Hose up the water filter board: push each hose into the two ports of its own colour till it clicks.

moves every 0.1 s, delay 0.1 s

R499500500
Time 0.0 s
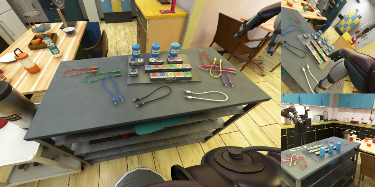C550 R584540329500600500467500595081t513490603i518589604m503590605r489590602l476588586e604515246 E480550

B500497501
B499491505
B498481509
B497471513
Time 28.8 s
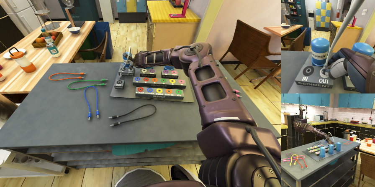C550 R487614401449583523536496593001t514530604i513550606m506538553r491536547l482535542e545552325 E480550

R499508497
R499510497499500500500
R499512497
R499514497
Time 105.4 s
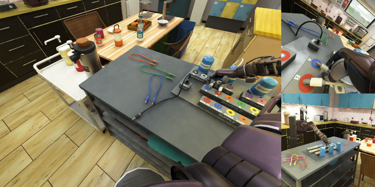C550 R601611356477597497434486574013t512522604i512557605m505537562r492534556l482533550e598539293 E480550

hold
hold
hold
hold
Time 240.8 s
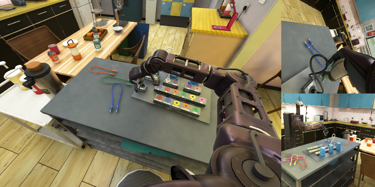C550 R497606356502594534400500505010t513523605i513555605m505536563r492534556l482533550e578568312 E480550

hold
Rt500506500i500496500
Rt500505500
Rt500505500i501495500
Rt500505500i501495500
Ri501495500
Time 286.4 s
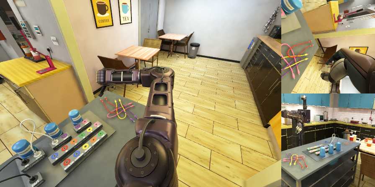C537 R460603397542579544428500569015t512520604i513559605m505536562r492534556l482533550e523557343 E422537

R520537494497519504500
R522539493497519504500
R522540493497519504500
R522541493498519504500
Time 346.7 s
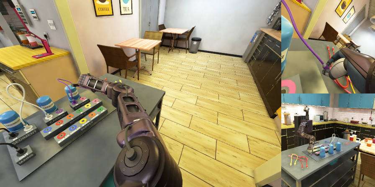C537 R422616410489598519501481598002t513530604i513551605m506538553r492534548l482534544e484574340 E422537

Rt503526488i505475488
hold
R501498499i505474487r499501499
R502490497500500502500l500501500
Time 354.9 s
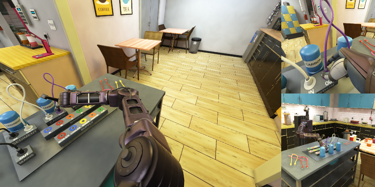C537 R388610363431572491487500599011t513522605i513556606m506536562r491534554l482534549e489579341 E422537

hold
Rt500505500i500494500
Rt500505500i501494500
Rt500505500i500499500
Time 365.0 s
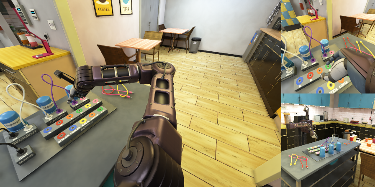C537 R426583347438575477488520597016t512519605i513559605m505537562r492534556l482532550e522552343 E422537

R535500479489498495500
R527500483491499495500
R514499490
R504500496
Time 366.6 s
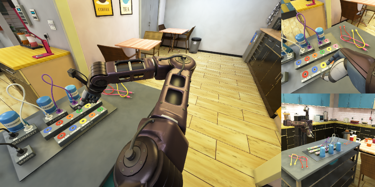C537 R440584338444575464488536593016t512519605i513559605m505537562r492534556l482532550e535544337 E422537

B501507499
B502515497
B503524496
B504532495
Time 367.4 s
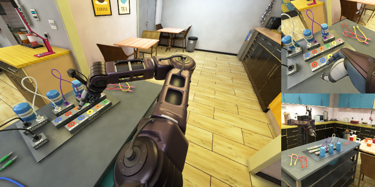C537 R440584338444575464488536593016t512519605i513559605m505537562r492534556l482532550e535544340 E422537

B508561489
B509564489
B509568489
B509568489
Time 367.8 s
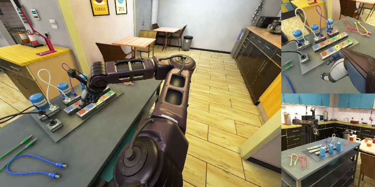C537 R440583338444575464488536593016t512519605i513559605m505537562r492534556l482532550e536544341 E422537

B509570488
B509570487
B509568488
B509566489
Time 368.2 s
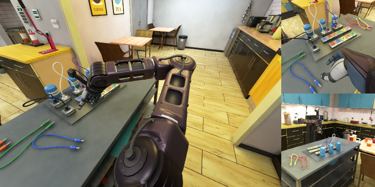C537 R440583338444575464488536593016t512519605i513559605m505537562r492534556l482532550e536544341 E422537

B508564489
B507559490
B507555490
B507549491
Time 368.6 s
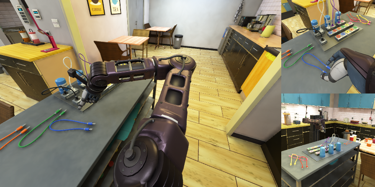C537 R440583339444575464488536593016t512519605i513559605m505537562r492534556l482532550e535544338 E422537

B506543493
B504536494
B503529495
B503521496
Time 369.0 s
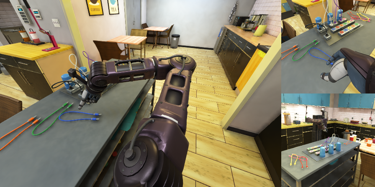C537 R440584339444575464488536593016t512519605i513559605m505537562r492534556l482532550e536544340 E422537

B502513498
hold
hold
hold
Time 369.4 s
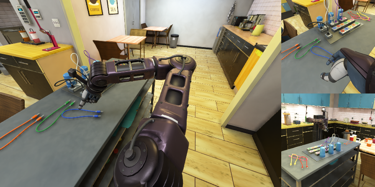C537 R440584339444575464488536593016t512519605i513559605m505537562r492534556l482532550e535544338 E422537

R502507506503501497500 B500501500
R503514514506502494500
R505521525509502492500
R508526533509503492500
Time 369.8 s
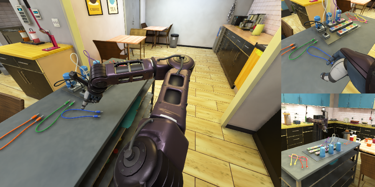C537 R441588343448580469492531595016t512519605i513559605m505537562r492534556l482532550e534544338 E422537

R510528538509503492500
R510528537509503492500
R508529534509503491500
R507531531510503490500
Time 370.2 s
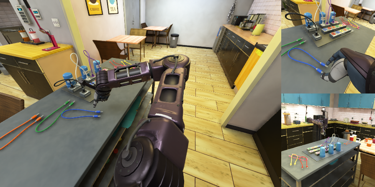C537 R446600359457588482499520598016t512519605i513559605m505537562r492534556l482532550e532544338 E422537

R504531524511503489500
R500530515511504489500
R493528508510503490500
R488525504507502492500
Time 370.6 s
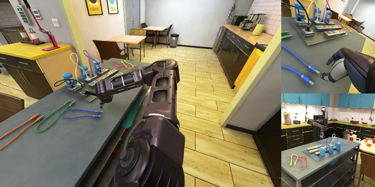C537 R448614369471596497505505600016t512519605i513559605m505537562r492534556l482532550e525549342 E422537

R488518502504502496500
R492511500
R496504499
hold
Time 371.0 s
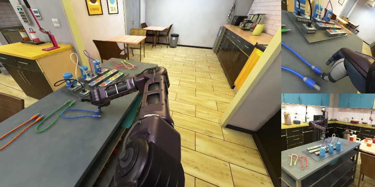C537 R444621370476597502507500600016t512519605i513559605m505537562r492534556l482532550e518557344 E422537

R499499499
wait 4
R501499499
hold
hold
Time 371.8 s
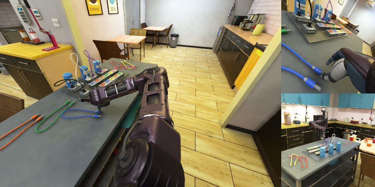C537 R444620370476597502507500600016t512519605i513559605m505537562r492534556l482532550e518557344 E422537

hold
R497500499500499501500t500505499i500497500
R494501498t501511497i501491498m500499499r500500498l501501499
R492504496500499502500t500505499i500497499m500499500r500500499l501500500
R491505496500499503500t500498501i500501501m500500501r500500501
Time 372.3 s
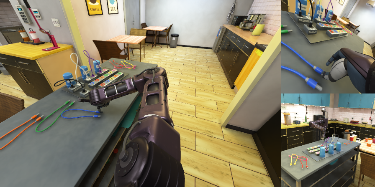C537 R442621370475597501506500600007t513526603i513554604m505537561r492534555l482533550e517558344 E422537

R492507496500499503500i499504501r500500501l500500501
R493509497501500503500
R496509498t500498500
R498506499500500501500
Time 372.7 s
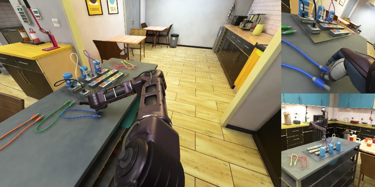C537 R439624369471596502505500600012t512522605i513557605m505537563r492534556l482533550e515560344 E422537

R499503499
hold
R500501499
hold
Rt500501500i500499500
Rt500506499i501495499m500500499l500500499
Rt501514497i502488497m500500497r500500498l500500498
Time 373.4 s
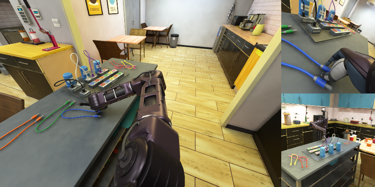C537 R439625369470595501505500600013t513522604i512557605m505537563r492534556l482533550e515561345 E422537

Rt502521493i503481493
Rt502519493i503483493m500500497r500500497l501500498
Rt501514495i502487495m500500497l501500498
Rt501513496r500500498
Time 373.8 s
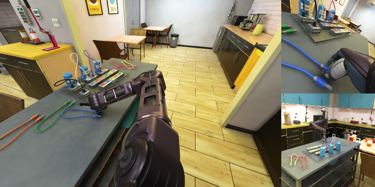C537 R439626369470596501505500600002t513529603i514551604m505537560r492534553l482533548e515561344 E422537

Rt501511496i501488496m500500497r500500498l500500498
Rt501510497i501490497r500500498l500500498
Rt500507498i501493498m500500497r500500498
Rt500504499i500495499r500500498l500501498
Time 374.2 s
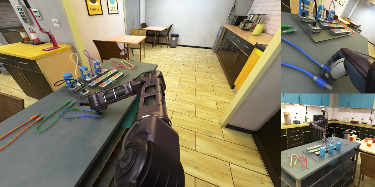C537 R439626369470595502505500600002t513529603i514551604m506537556r492534551l482533546e515561344 E422537

Rt500501500i500498500m500500498r500500498
Rt499500500i500499500r500501499
Rt500501500i501498499m500500501
Rt500507498i501492497l500500501
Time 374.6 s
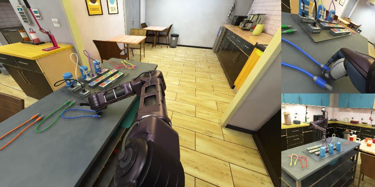C537 R439626369470595502505500600004t513528604i513552605m506537554r492534549l482534544e515561344 E422537

Rt501514495i502485494m500500501r500501500l500501500
Rt501515495m500501499r500501499l500501499
Rt502516494i503485494
Rm500501498
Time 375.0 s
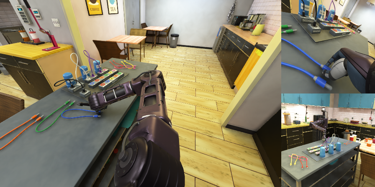C537 R439626369470595502505500600003t513529603i513550604m506537555r492535549l482535544e515561345 E422537

Rr499501499
R502497499t501515494
R505494499
R509490499
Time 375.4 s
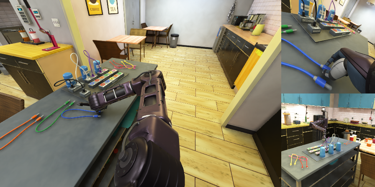C537 R439625369470596501505500600003t513529603i515550604m506538553r491536548l482535543e515561344 E422537

R511488498
R508491498
hold
hold
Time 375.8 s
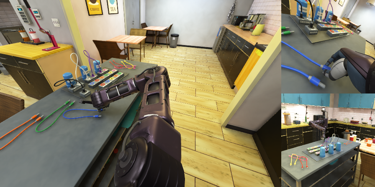C537 R443621369470595502505500600002t513529603i515551604m506538553r491536548l482535543e519556344 E422537

hold
Rt503515495r500500499l500500499
hold
R500499500500499500500
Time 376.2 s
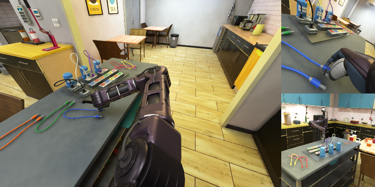C537 R443621369470596502505500600002t513529603i515550604m506538553r491536547l482535543e519556344 E422537

R500498504500495499500
R500497507500490499500
R500496510500485499500
R500495511501482499500
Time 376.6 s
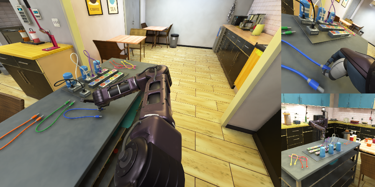C537 R443621371471596498495500600003t513529604i515550604m506538553r491536547l481535542e521554343 E422537

R501495511501482498500
R501496511500482498500
R500497511500481499500
R500497510501481499500
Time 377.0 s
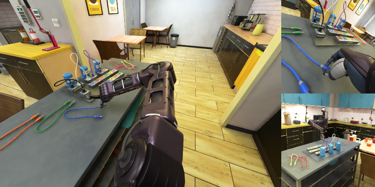C537 R443619375475597492472500596003t513529604i515550604m506538553r491536547l481535542e523551343 E422537

R500497509501482498500
R500498508501482498500
R499500508501481499500
R500500508502482499500
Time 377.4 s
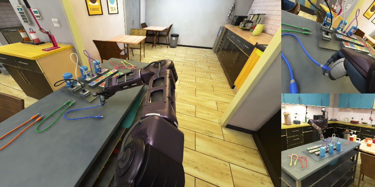C537 R444619379480597487447501585003t514529604i515550604m506538553r491536547l481535542e523550342 E422537

R500500507502482499500
R500500505501481499500
R499501505501481499500
R499503504502481499500
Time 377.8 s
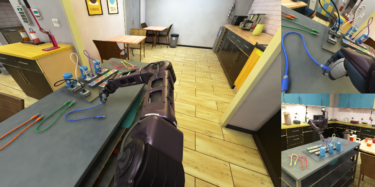C537 R444619383485598484427500568003t514529604i515550604m506538553r491536547l481535542e522551343 E422537

R499503504502481499500
R499503503502481499500
R499503502502481499500
R499504501502482499500
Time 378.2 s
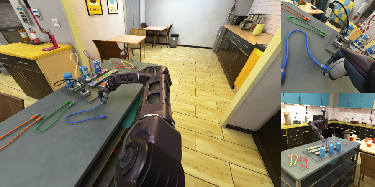C537 R444620385491598483411500546003t514529604i515550604m506538553r491536547l481535542e519556344 E422537

R499505501502483500500
R500507501501486500500
R500507501501493499500
R500506500
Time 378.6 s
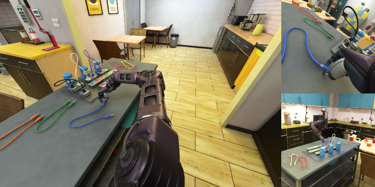C537 R444623386496598483403500522003t514529604i515550604m506538553r491536547l481535542e513562344 E422537

R500503499
hold
hold
R500502499t502513495i501488496
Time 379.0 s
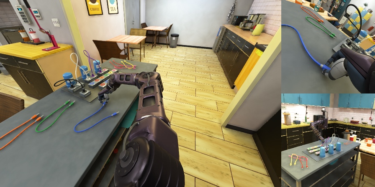C537 R444625386496599483402500522003t514529604i515550604m506538553r491536547l481535542e513563345 E422537

R500503498501500500500t502510497i500491498
R500502497507500499500t502507498i500494499
R500501497513500497500t501505499i500495499
R500501496516500496500t500503499i500496499l500500501
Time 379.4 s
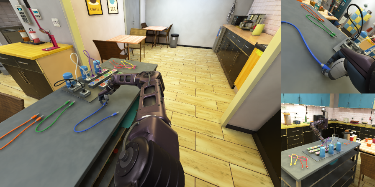C537 R444625386498599490402500522003t515529604i513552605m506538553r491536547l481535542e514562344 E422537

R499501496517500496500t499502499i500497499m500499501r500500501l501500501
R499501496517500496500t499502499m500499502r500500502l501499502
R499501496517500496500t499502499i500498499
R499501496517499496500m500500502r500499502
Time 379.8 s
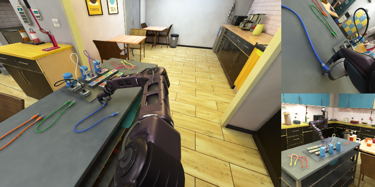C537 R444625386504598517403500522004t515528604i513552605m506537554r491536548l482534544e518557344 E422537

R499502496517499496500t498501500m500500502l500500501
R499502497517500496500m500500502r500499502l500500501
R499502497517500497500m500500502l500500501
R500503497517500497500
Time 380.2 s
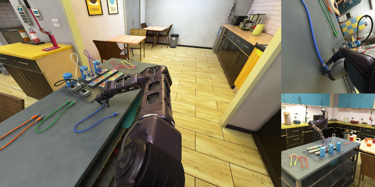C537 R444625385509591541402500521004t513528604i513552605m506537556r491535550l482534545e519556344 E422537

R500503498517500496500l501500501
R499503498517501496500
R499503498517501496500m500500501
R500503498517500496500t501501500
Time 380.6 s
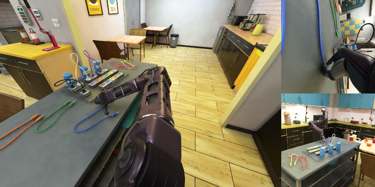C537 R444626385513580559402500522004t513528604i513552605m506537557r491535551l482534546e519557344 E422537

R500502498516500497500
R500501499511500498500
hold
hold
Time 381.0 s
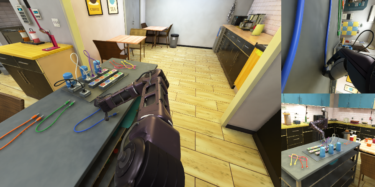C537 R444626385516567573402500521004t513528604i513552605m506537558r491535551l482534546e517560344 E422537

Rt501503499i501496499r500500501
Rt501508498i501492498m500500499r500500499
R500497499t502510497i502489497m500500498r500501498l500500498
R500493499
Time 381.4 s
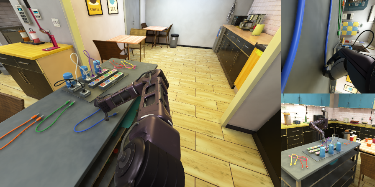C537 R444626385516567573402500521003t513528604i513551605m506537557r491535550l482534546e517560344 E422537

R499487499t501510497i502489497m500500497r500501498
R499482499t500511496i501489496r500501498l500501498
R500487499t500512496i501488496
Rt501513496m500501498
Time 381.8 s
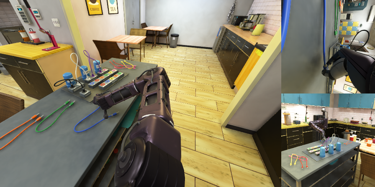C537 R444620385516567573402500521003t513528604i513550605m506537554r492536548l482535544e518558344 E422537

Ri502487495r500500499
Rt501514495
R500499499t501515495i502485494
R500496499e500498500
